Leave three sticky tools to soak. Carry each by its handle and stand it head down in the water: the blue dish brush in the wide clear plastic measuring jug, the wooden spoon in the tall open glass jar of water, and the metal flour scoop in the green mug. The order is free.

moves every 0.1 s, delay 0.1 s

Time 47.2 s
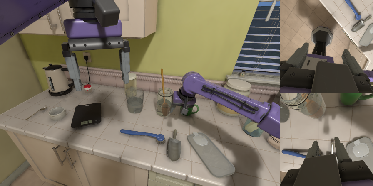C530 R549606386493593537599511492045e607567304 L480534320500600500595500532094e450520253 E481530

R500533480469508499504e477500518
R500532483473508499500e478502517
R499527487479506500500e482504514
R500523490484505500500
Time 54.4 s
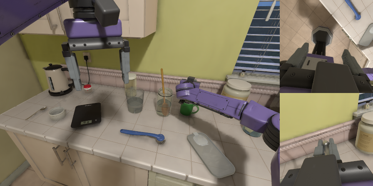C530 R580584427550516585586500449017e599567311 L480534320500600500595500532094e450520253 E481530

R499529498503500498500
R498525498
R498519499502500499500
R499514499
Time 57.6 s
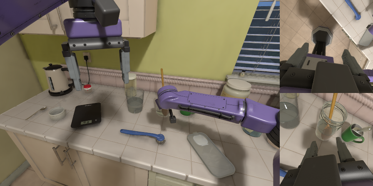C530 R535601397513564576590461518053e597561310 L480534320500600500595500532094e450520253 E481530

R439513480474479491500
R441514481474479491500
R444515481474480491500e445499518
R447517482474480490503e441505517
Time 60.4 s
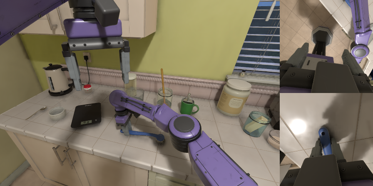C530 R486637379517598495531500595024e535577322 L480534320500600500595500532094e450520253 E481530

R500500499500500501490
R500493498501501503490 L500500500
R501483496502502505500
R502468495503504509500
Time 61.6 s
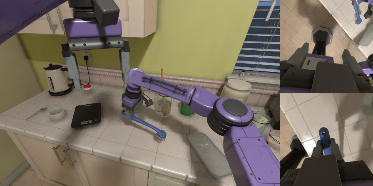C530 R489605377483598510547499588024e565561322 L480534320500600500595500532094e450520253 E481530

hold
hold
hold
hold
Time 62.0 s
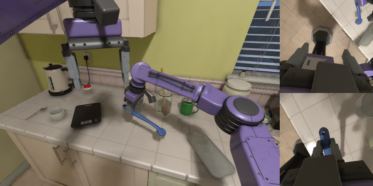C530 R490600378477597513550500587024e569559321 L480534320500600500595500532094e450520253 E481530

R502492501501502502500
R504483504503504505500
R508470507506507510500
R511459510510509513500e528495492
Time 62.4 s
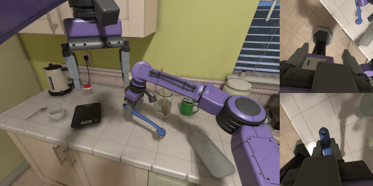C530 R490598379476596514551500586024e570559321 L480534320500600500595500532094e451520253 E481530

R514449513513512517500
R517442516516515520500
R519439518518516522500
R520440519519517522500e537499484
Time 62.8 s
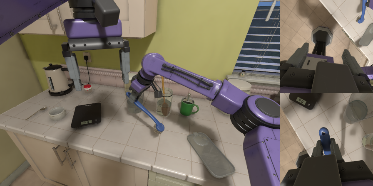C530 R493586382465589528560499580024e580557318 L480534320500600500595500532094e450520252 E481530

R520444519520518521500e533502485
R519449519522519519500e528503486
R517455519523519518500
R514459518524519517500
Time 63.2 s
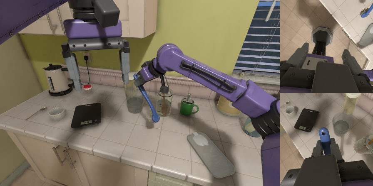C530 R501565389453567557577499564024e591557313 L480534320500600500595500532094e450520252 E481530

R510465518524520515500
R507471519525520514500
R501477521526521512500
R496482524526521510500e484505512
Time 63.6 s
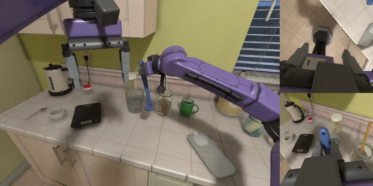C530 R505553395459540582589499545024e596557310 L480534320500600500595500532094e450520253 E481530

R489487527526522508500
R485492530525522507500
R480497532524522505500
R478502533522520504500
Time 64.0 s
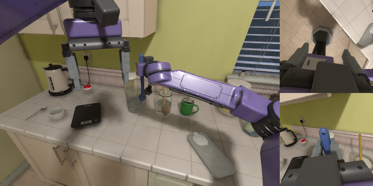C530 R503548403475515596597499525024e588558315 L480534320500600500595500532094e450520253 E481530

R478508530519518502500
R481516526515514501500
R485527519511511500500
R490536513508508500500e470513508
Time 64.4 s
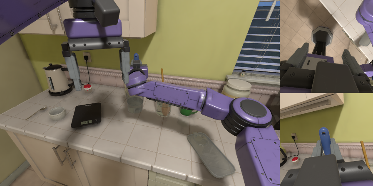C530 R496550414498489599600500502024e572561321 L480534320500600500595500532094e451520252 E481530

R494546507506505500500e478505504
R497552503505502500500e482499502
R500557501505501499500e484499501
R501557500506500499500e482503502
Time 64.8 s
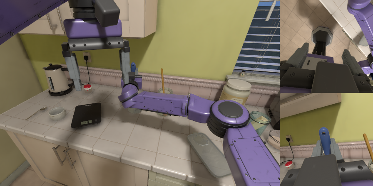C530 R493563418505481598600500495024e563564323 L480534320500600500595500532094e450520252 E481530

R501554499506500499500e482509503
R500549499506500500500e483514503
R500541499505500500500e486519504
R500533499
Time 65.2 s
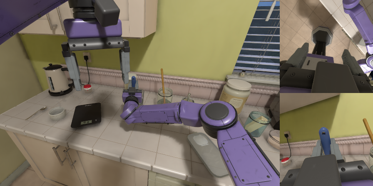C530 R493581418505474596600500495024e558566324 L480534320500600500595500532094e450520252 E481530

R500522499
R501515500501500500500
hold
R500503500
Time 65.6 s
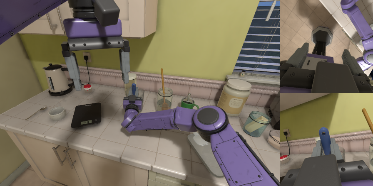C530 R493590417505471596600500495024e555571325 L480534320500600500595500532094e450520253 E481530

hold
hold
R500500500500500500532
hold
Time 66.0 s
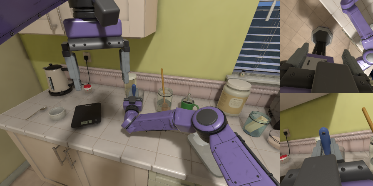C530 R493591418505470595600500495024e555571325 L480534320500600500595500532094e450520253 E481530

hold
hold
R499500496
R499500489
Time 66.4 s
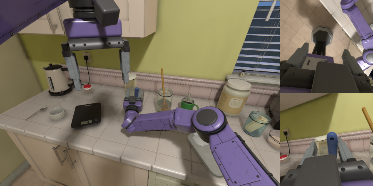C530 R493591418505470595600500495056e555571325 L480534320500600500595500532094e450520253 E481530

R499499479500500500503
R499497469
R499492458500500500514
R497487448
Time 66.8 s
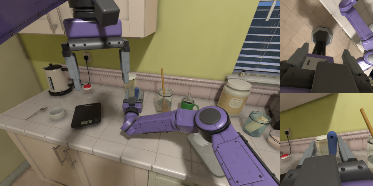C530 R493591412505471595600500495059e558571325 L480534320500600500595500532094e450520253 E481530

R497482444500500500515
R497479445
R498478453500501500508
R498481463
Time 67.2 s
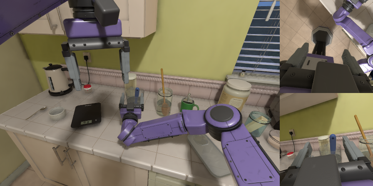C530 R492586395504471596600500495086e564568324 L480534320500600500595500532094e450520253 E481530

R499486475
hold
R500496494501500500500
hold
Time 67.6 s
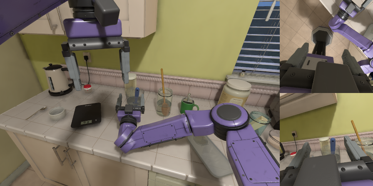C530 R491581385505471596600500495094e567567324 L480534320500600500595500532094e450520253 E481530

hold
hold
hold
hold
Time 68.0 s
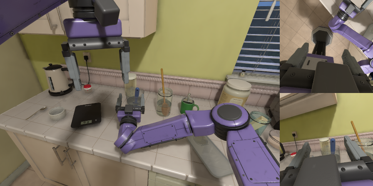C530 R492581385505471595600500495094e567567324 L480534320500600500595500532094e450520253 E481530

hold
hold
hold
hold
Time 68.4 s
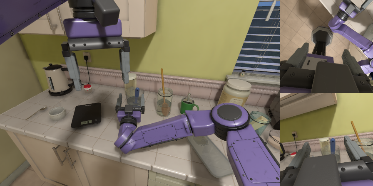C530 R492581385505471595600500495094e567567324 L480534320500600500595500532094e450520253 E481530

hold
hold
hold
hold
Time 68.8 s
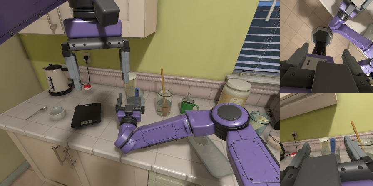C530 R492581385505471595600500495094e567567324 L480534320500600500595500532094e450520253 E481530

hold
hold
hold
hold
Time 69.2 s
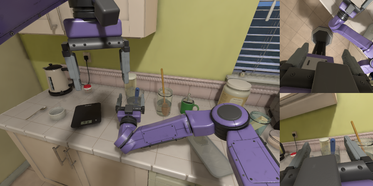C530 R492581385505471595600500495094e567567324 L480534320500600500595500532094e450520253 E481530

done
